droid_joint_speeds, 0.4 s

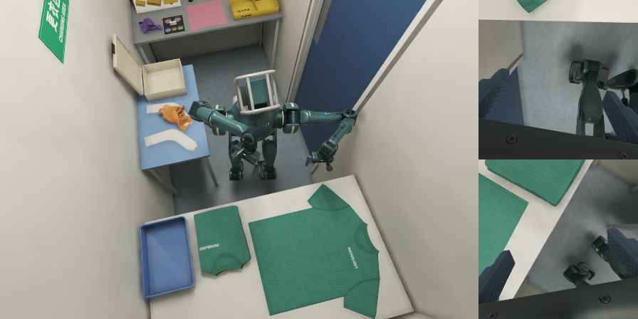R joints 157 11 -117 80 -46 98 -91, 404 -70 435, 28 -19 -94, -58 -82 0, 110. L joints 157 86 -134 127 107 -105 42, 305 359 197, 0 0 -100, 0 -100 0, 110. Torso joints 316. Base. Camera 831 -63 1505, -40 -2 -92, 1 100 -3

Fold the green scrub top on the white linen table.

[0.02, -0.01, -0.18, 0.08, 0.07, 0.05, 0.59, 0.00, 0.00, 0.00, 0.00, 0.00, 0.00, 0.00, 0.00, 0.00, 0.000, 0.000, 0.000, 0.000]
